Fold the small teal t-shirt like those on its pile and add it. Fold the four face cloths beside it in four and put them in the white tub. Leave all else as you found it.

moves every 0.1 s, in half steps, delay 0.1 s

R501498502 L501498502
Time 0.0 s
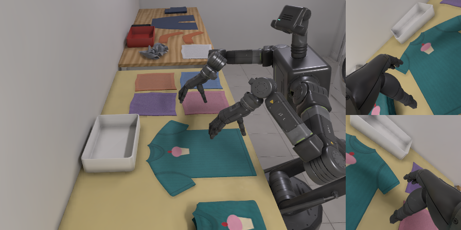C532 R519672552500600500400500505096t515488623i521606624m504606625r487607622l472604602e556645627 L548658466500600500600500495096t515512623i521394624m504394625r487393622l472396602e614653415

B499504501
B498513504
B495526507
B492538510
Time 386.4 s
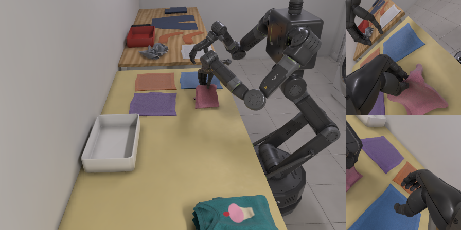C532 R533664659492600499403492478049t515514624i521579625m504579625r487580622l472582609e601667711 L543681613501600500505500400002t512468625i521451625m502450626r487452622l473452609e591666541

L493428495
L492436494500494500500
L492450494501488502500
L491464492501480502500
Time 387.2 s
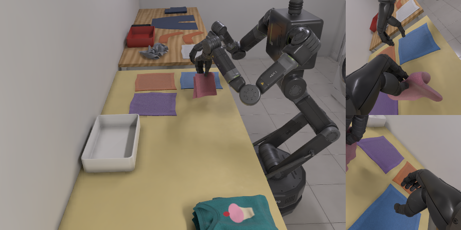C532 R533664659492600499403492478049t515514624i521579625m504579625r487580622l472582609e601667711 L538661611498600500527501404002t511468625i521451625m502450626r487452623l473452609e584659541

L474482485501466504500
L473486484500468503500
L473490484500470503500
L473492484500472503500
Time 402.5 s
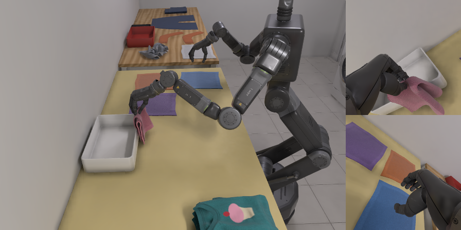C532 R532664665492600502401492512049t515514624i521579625m504579625r487580622l472582609e613666691 L452671529473596499596528505001t506467624i521453625m501449627r487450623l473452609e554665504

L453516498
L459514498500500497500
L469510500
L476506500
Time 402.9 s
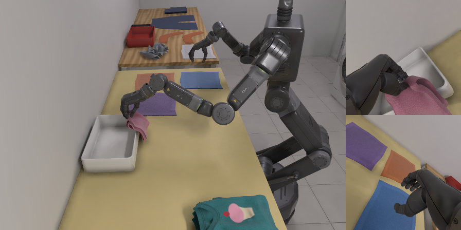C532 R532664665492600502401492512049t515514624i521579625m504579625r487580622l472582609e613666691 L443675529475597499597525505001t506467624i521453625m501449627r487450623l473452609e548662508

L489502499
hold
L501496502
hold
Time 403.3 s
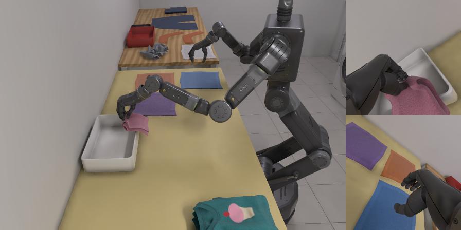C532 R532664665492600502401492512049t515514624i521579625m504579625r487580622l472582609e613666691 L439676528476597499597524505001t506467624i521453625m501449627r487450623l473452609e546660509

hold
hold
hold
hold
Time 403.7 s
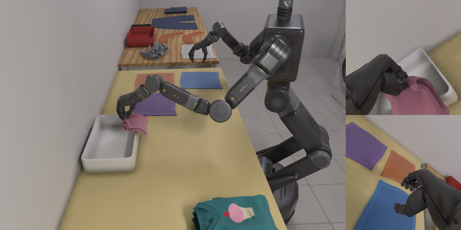C532 R532664665492600502401492512049t515514624i521579625m504579625r487580622l472582609e613666691 L439676529476597499597524505001t506467624i521453625m501449627r487450623l473452609e546660509

hold
hold
hold
hold
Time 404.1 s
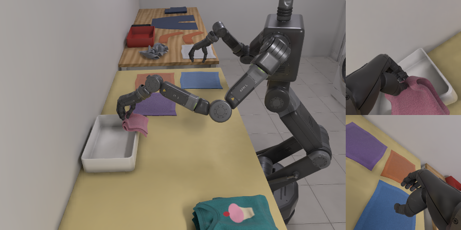C532 R532664665492600502401492512049t515514624i521579625m504579625r487580622l472582609e613666691 L439676529476597499597524505001t506467624i521453625m501449627r487450623l473452609e546660509

hold
hold
L492500499
L482504500
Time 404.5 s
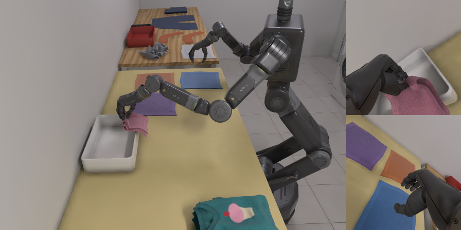C532 R532664665492600502401492512049t515514624i521579625m504579625r487580622l472582609e613666691 L439676529476597499597524505001t506467624i521453625m501449627r487450623l473452609e546660509

L472510501
L466514500
L465518499
L466520497
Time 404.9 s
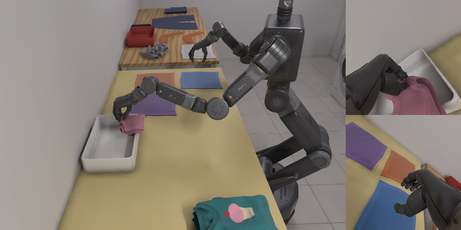C532 R532664665492600502401492512049t515514624i521579625m504579625r487580622l472582609e613666691 L434678529476597499597524505001t506467624i521453625m501449627r487450623l473452609e543658512

L469524498
L473526499
L476528500
L477532498
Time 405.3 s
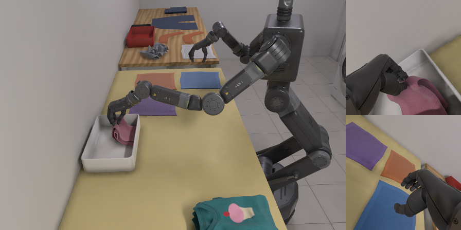C532 R532664665492600502401492512049t515514624i521579625m504579625r487580622l472582609e613666691 L427684528476597499597524505001t506467624i521453625m501449627r487450623l473452609e538654516

L480532498
L484530500
L490524501
L496516501
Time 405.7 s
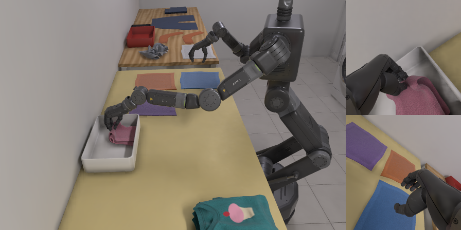C532 R532664665492600502401492512049t515514624i521579625m504579625r487580622l472582609e613666691 L422691528476597499597524505001t506467624i521453625m501449627r487450623l473452609e535651520

L500508500
hold
hold
hold
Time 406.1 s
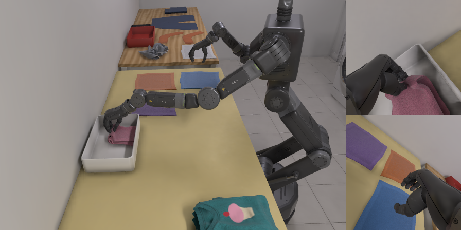C532 R532664665492600502401492512049t515514624i521579625m504579625r487580622l472582609e613666691 L421693528476597499597524505001t506467624i521453625m501449627r487450623l473452609e535651521

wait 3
L500498500499500498500
L500502500
L498504501500500497500
L501506502
L500504500500500497500
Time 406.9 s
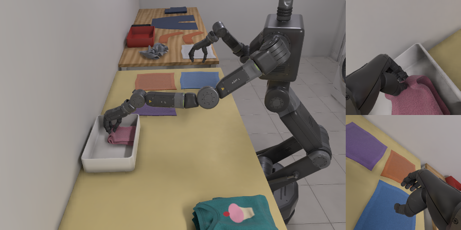C532 R532664665492600502401492512049t515514624i521579625m504579625r487580622l472582609e613666691 L421694528476597498597524504001t506467624i521453625m501449627r487450623l473452609e534650522

L502504499
hold
hold
hold
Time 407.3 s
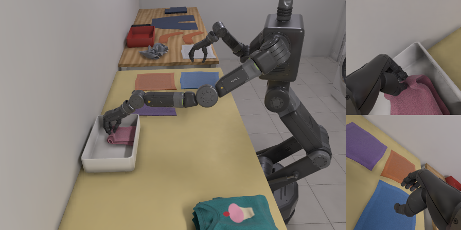C532 R532664665492600502401492512049t515514624i521579625m504579625r487580622l472582609e613666691 L421695528478598499597522504001t506467624i521453625m501449627r487450623l473452609e533649522

L503498500t513462483i498517491m504512493r501501499l499498500
Lt510478492i500500499m503501496r500492500l497491501
Lt509499499i500486501m501486500r500486499l498483501
Lt508507500i500482501m498486499r500485498l500482500
Lt509510501i499482500m498487498r501488498
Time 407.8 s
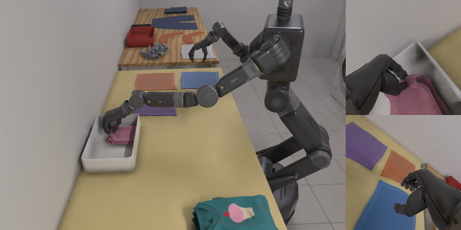C532 R532664665492600502401492512049t515514624i521579625m504579625r487580622l472582609e613666691 L421696528478598499597522505004t508465623i522447626m505443627r487443623l471444610e533649522

Lt506510501i499487499m499493498l502494499
L501496502t502504501i500495500m500498499r500498500l501497499
Lt499500500i500501500
Ll500499500
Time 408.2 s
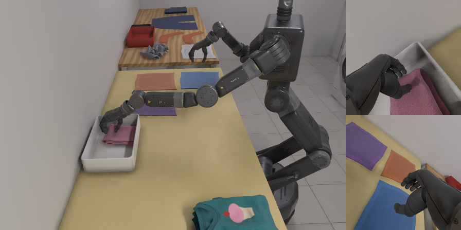C532 R532664665492600502401492512049t515514624i521579625m504579625r487580622l472582609e613666691 L421696528478598499597522505030t517475624i521430625m503431625r488431621l472431609e533649522

Lm500501500
hold
hold
L504478499t500506500i500494500m500494500r500494500l500494500
L506456500500500503500t500512500i500488500m500488500r500488500l500488500
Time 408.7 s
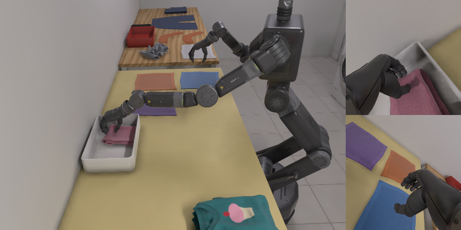C532 R532664665492600502401492512049t515514624i521579625m504579625r487580622l472582609e613666691 L421696528478598499597522505026t515474624i521432625m504432625r487432621l472430609e533649522

L510434499t500512500i500488500m500488500r500488500l500488500
L517424501500500503500
L524414503498502501500
L532412507499506498500
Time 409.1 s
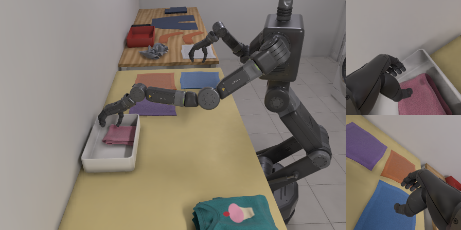C532 R532664665492600502401492512049t515514624i521579625m504579625r487580622l472582609e613666691 L422685528477597499597524505050t515485624i521420625m504420625r487420622l472418609e535650519

L543416513499508496500
L550424518500508494500
L556436526498510494500
L562446529498514494500
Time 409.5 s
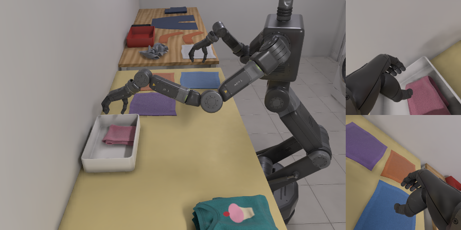C532 R532664665492600502401492512049t515514624i521579625m504579625r487580622l472582609e613666691 L430668530478598499598522500052t515486624i521420625m504420625r487419621l472417609e537651514

L568454537496516493500
L572460544499516493500e511506482
L574466553499516493500
L577472556498516491500
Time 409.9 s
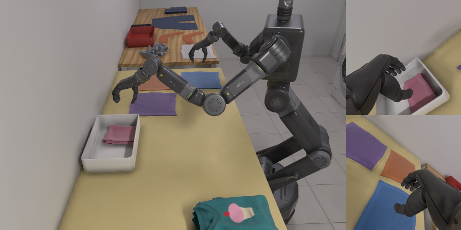C532 R532664665492600502401492512049t515514624i521579625m504579625r487580622l472582609e613666691 L441660536481598499598519492052t515486624i521420625m504420625r487419621l472417609e539653511

L573480558496516493500
L571486558498518494500
L569492559498520494500
L569494559498520494500
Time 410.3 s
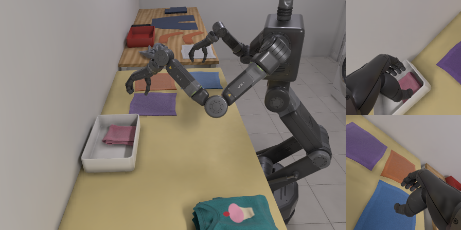C532 R532664665492600502401492512049t515514624i521579625m504579625r487580622l472582609e613666691 L456655547485599499597514481052t515486624i521420625m504420625r487419621l472417609e542656510

L567494563499518496500
L565494563500518494500
L559494560499518496500
L551496554499516496500
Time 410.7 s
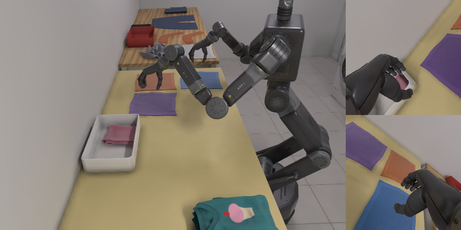C532 R532664665492600502401492512049t515514624i521579625m504579625r487580622l472582609e613666691 L471654561488599499594511467052t515486624i521420625m504420625r487419621l472417609e543659513

L539498543499512496500
L530498532500508497500
L517496517
L508498506500502500500
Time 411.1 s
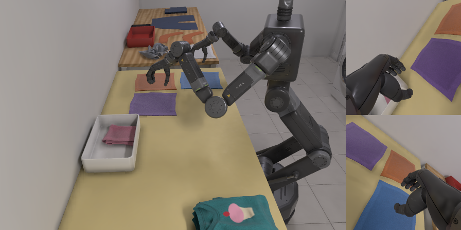C532 R532664665492600502401492512049t515514624i521579625m504579625r487580622l472582609e613666691 L479654570491600499591508458052t515486624i521420625m504420625r487419621l472417609e543660516

hold
hold
R482498489500496500500 L500504503t500499500i500501500m500501500r500501500l500501500
R461500478500494500500 L498512507502498499500
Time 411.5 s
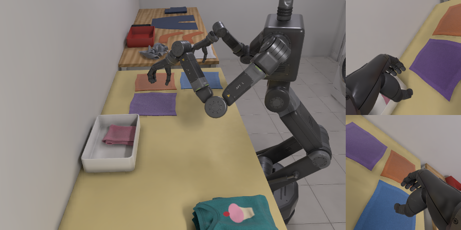C532 R532664665492600502401492512049t515514624i521579625m504579625r487580622l472582609e613666691 L480654571491600499590508457052t515486624i521420625m504420625r487419621l472417609e543660517

R440500467500490500500 L495520512500496497500
R429502463500488500500 L490524513500494497500
R421504457500486500500 L490528516500494497500
R417508455499486498500 L490532516502494499500
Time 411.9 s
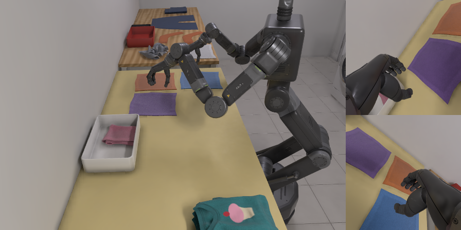C532 R519665658493600501400493505049t515514624i521579625m504579625r487580622l472582609e604665687 L478658573492600499592507460050t515486624i521421625m504420625r487420622l472418609e544661518

R418508457500486500500 L490532516502494499500
R421510457500486500500 L489532515500494500500
R421512457500486500500 L489532515499494498500
R420516458500486500500 L487534516500494497500
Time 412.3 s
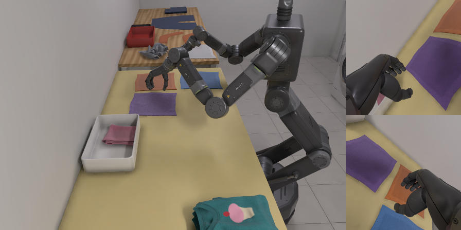C532 R504667650494600500400494496049t515514624i521579625m504579625r487580622l472582609e591662680 L476664576494600500593506464050t515486624i521421625m504421625r487420622l472418609e545663521

R420518458500486500500e447468472 L487534516502494499500
R421520460500486500500e446458477 L486534515502494499500
R421524460500488500500e447460466 L485534516502494499500
R418532460500490500500e447464450 L482534516502492499500
